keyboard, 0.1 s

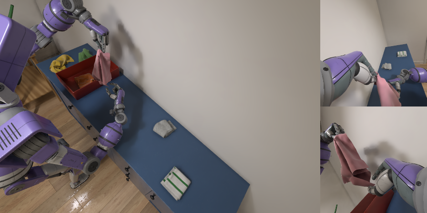R -188 812 634, -77 3 64, 57 -42 71, 11, tips 15 28 124, 16 66 124, 6 44 73, -10 40 65. L -202 557 669, 13 95 -29, -97 18 16, 0, tips 10 -39 124, 17 -52 126, 6 -45 63, -10 -43 56. Base. Camera 1000, 14 83 53, 99 -16 0

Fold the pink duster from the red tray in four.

R> a3 w2 x4 thumb 0 6 -2 index 0 -4 -2 middle -1 0 -2 ring 0 0 -2
